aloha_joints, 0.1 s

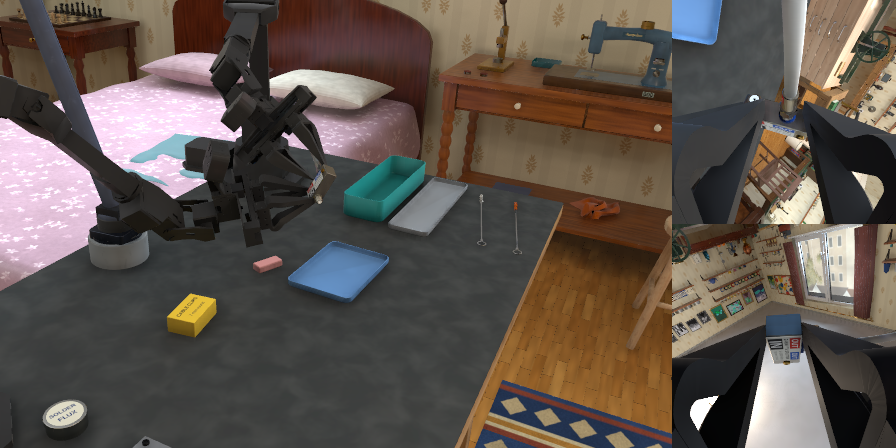R joints 72 26 112 -136 67 163, 350 2 981, 84 52 15, -54 82 20, 24. L joints 72 15 87 -54 60 11, 354 31 1016, 78 -14 -60, 62 21 76, 26. Camera 676 -847 1373, -28 86 -43, 94 33 4
[1.255, 0.270, 1.511, -0.942, 1.051, 0.185, 0.40, 1.259, 0.450, 1.955, -2.366, 1.169, 2.850, 0.36]

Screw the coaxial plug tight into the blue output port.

[1.210, 0.258, 1.471, -0.769, 1.029, 0.134, 0.40, 1.259, 0.450, 1.955, -2.366, 1.169, 2.850, 0.21]
